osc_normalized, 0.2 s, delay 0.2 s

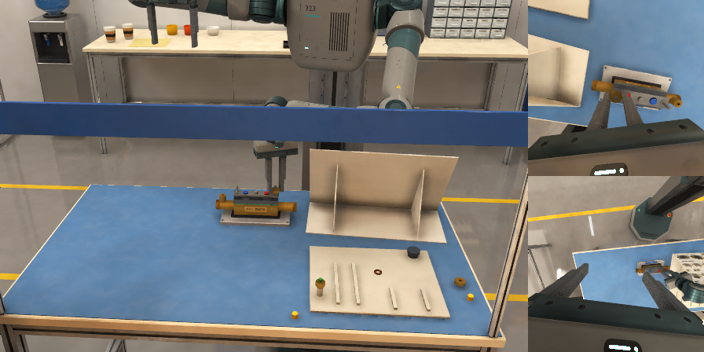R 384 -435 519, 0 0 -100, 0 100 0, 128. L 483 -68 106, 0 0 -100, 55 -83 0, 27. Base. Camera 1882 362 889, -85 -28 -45, -32 95 0

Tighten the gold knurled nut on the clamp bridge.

[0.000, 0.000, 0.000, 0.000, 0.000, 0.000, -1.00, 0.000, 0.000, 0.000, -0.002, -0.006, -0.707, 0.66, 0.000, 0.000, 0.000]
